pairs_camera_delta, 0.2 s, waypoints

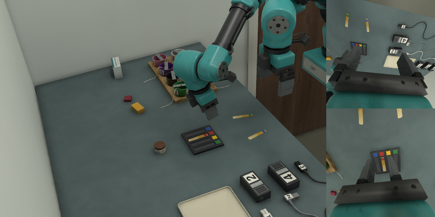R 146 7 1341, 35 70 63, 34 53 -78, 35. L 308 -75 1174, 10 80 59, 34 53 -78, 94. Camera 1712, -10 -80 -59

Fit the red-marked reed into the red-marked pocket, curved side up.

R: position x=+1 y=-4 z=-2 rotation rx=+0.1 ry=+0.0 rz=-0.1 | L: position x=+0 y=+0 z=+0
